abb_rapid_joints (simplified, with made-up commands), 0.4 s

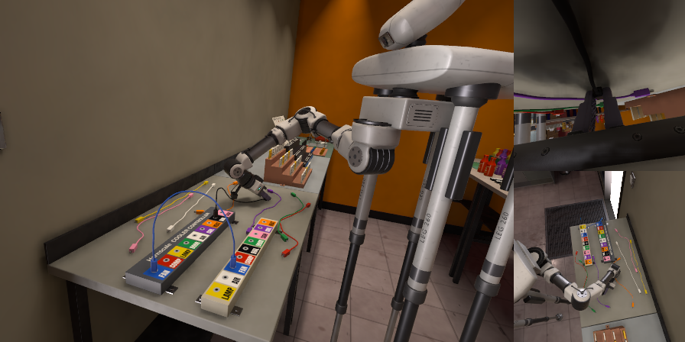R joints 83 104 -123 104 92 -105 -7, 452 -368 16, -71 -28 -64, 38 -93 -1, 12. Torso joints 664. Base. Camera 741 717 449, -20 -94 -27, -98 19 8
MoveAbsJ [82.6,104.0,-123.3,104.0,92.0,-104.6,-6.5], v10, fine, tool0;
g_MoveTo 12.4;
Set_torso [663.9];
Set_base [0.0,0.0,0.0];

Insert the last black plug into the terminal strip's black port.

MoveAbsJ [83.2,105.7,-121.8,105.3,93.2,-105.5,-6.5], v20, fine, tool0;
g_MoveTo 9.5;
Set_base [-0.1,0.0,0.0];
